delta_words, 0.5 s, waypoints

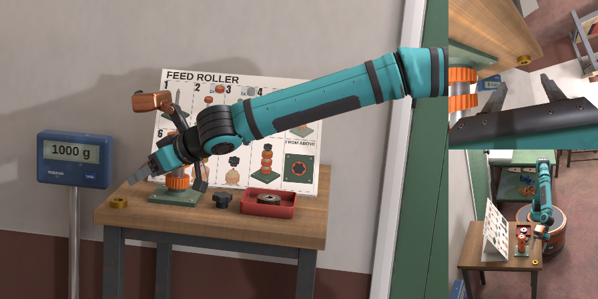R -147 446 1507, -70 59 41, -50 0 -87, 70. Base. Camera 528, 2 24 97, 100 -6 0

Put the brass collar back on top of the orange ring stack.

R left 25 down 13 away 4 cw 1 tipleft 1 B500500500
